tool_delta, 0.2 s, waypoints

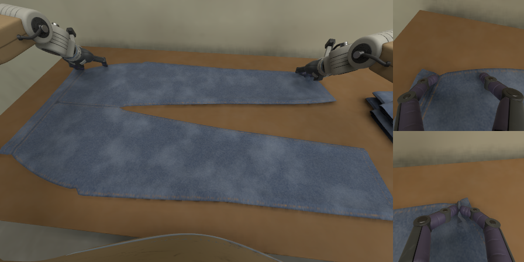R 449 397 569, 20 68 71, 96 0 -28, 0, tips 0 -9 143, 0 8 143. L -437 391 614, -16 75 64, 97 0 24, 77, tips 0 47 146, 0 -47 147. Base. Head 6 54. Camera 1210, 0 82 58, 100 0 0

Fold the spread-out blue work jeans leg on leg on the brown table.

R500500501500500500499t500524485i500463474 L498500503500500500501t500500500i500500500
